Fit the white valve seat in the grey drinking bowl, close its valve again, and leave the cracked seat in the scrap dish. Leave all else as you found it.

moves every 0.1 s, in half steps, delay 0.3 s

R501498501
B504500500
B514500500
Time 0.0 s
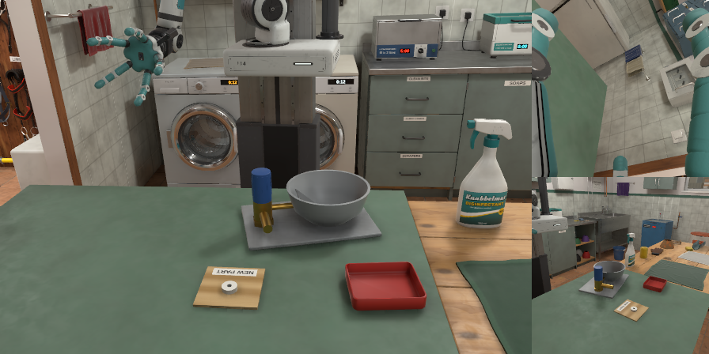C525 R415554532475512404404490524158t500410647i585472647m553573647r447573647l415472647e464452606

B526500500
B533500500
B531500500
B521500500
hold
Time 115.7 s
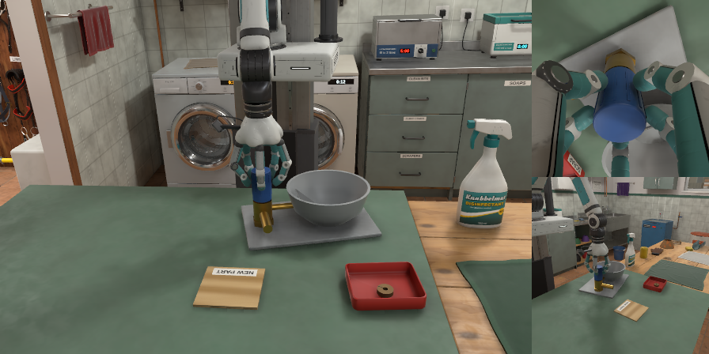C525 R495612490500600500595500531050t500467647i531490646m519526647r480527647l469490646e495465548

R499498501500508500500t500505500i496502500m497496500r503496500
R497498503500510500500t500505500i496501500m497496500r503496500l504502500
R497498503500512500500t500499500i496501500m500499500r503496500l504501500
R500498503500522500500t500505498i494502498m496494497r504495498l506501498
R500500503500554500500t500509496i489504495m492489494r507490494l511503495
R497500503500586500500t500510496i488505494m491489494r507490494l512503494
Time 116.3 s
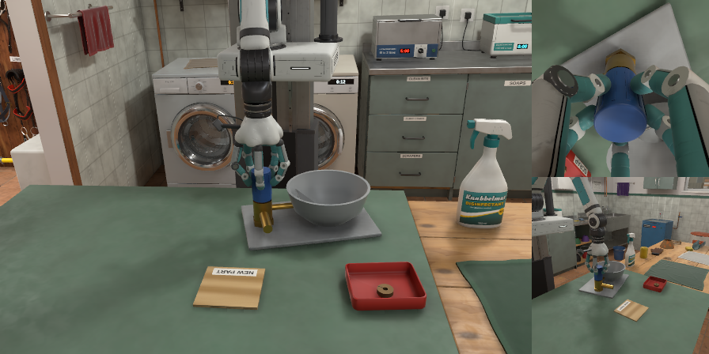C525 R495612490500600500597500526041t500472647i527491647m517523647r483523647l472491646e495465548

R497498503500600500500t500510496i488505494r507490494l512503494
R497498503500604500500t500511495i487506493m490488493r508488493l514503493
R500498503500604500500t500512494i485506492m489486492r509486492l516503492
R500498503500604500500m489485491
R497498503500602500500i485506492
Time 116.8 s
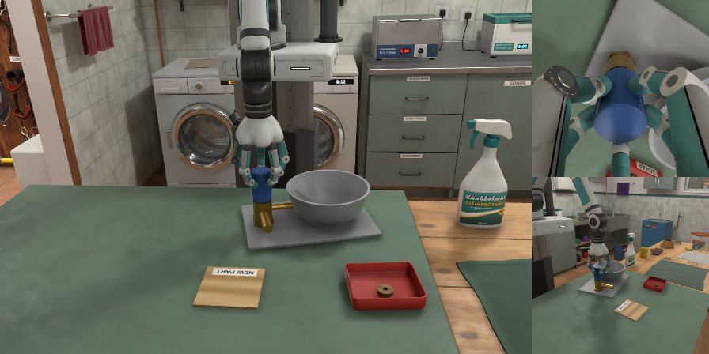C525 R495612490500600500591500459038t500473646i526491646m516522646r485522646l474492646e496465548

R497496503500602500500l517503492
R499496504500604500500
R499498504500604500500
R499498504500604500500
R499496504500604500500
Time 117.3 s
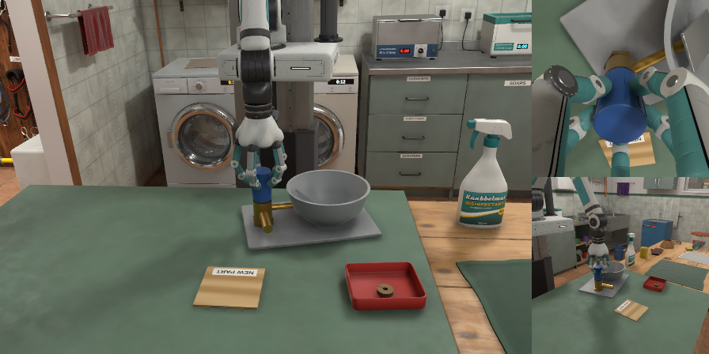C525 R495612490500600500517501401037t500473646i525492646m516522646r484522646l474492646e496465548

R499496504500602500500
R499498504500602500500
R499498504500604500500
R499496504500604500500
R500496503500604500500
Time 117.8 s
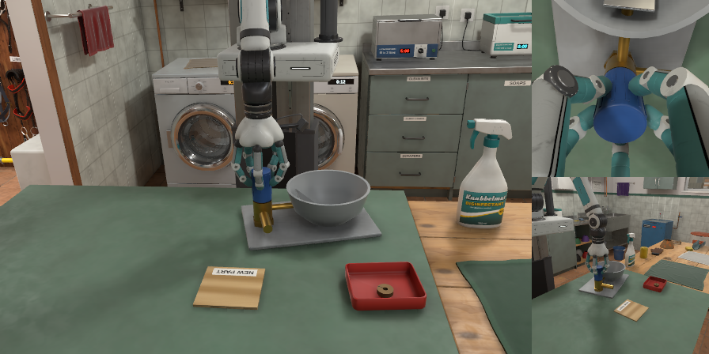C525 R495612490500600500428500431037t500473646i525492646m516522646r485522646l474492646e496465548

R500498503500604500500
R499498504499604499500
R499496504499602499500
R500496503500602500500
R500498503500604500500
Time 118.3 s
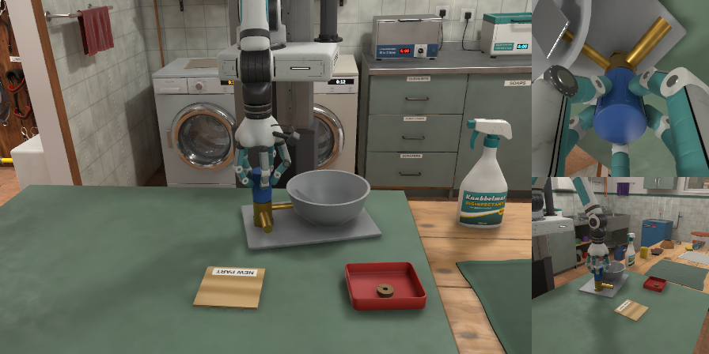C525 R495612490500600500402500522037t500473646i525492646m516522646r485522646l474492646e496465548

R500498503500604500500i485507492
R500496503500596500500
R499496501500560500500
hold
hold
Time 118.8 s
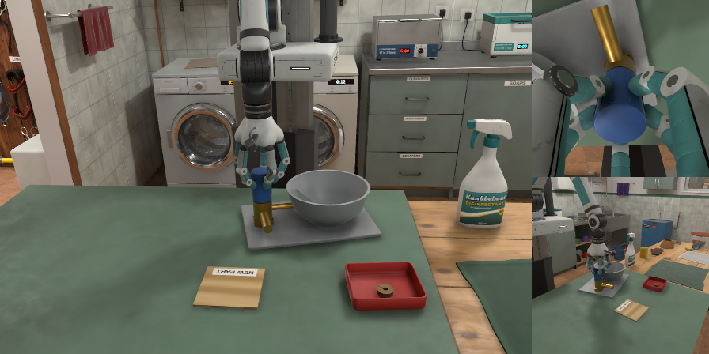C525 R495612490500600500455500589037t500473646i525492646m516522646r485521646l474492646e495465548

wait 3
R500496503
hold
hold
Rt500506497i492504496m495492496r504492496l509501496
R500496503500496500500t500500501i499500500m500499500r500499500l501500500
R500496503499494499500t500499500i501500500m500501500r500501500l499500500
R499496501499492499500r500501500
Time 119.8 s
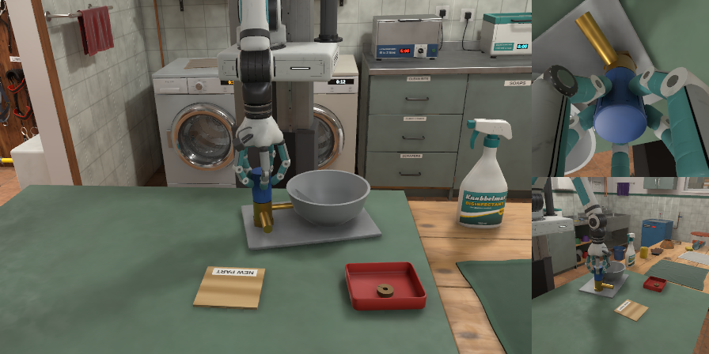C525 R495612490500600500479500598037t500473646i525492646m516522646r485521646l474492646e496465548

R499496501500486500500t500500499i500500499m500500499l499500499
R499498501500476500500t500499499i500500499m501500499r499501499
R499498501500446500500t500497500i503499500m502501500r498502500l497499500
R497498503500414500500t500497500m502501500r498503500
R499498504500400500500i502499500r499502500
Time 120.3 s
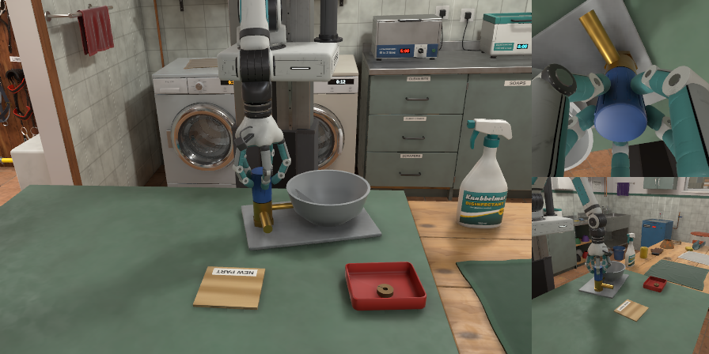C525 R495612490500600500474500597042t500471646i528491646m516524647r483523647l473491646e495465548

R499498504500398500500m501501500r499502500
R499498501500396500500m501501500
R499498501500396500500t500499500
R499498504500396500500i501499500l499499500
R499498504500396500500i501499501l499499501
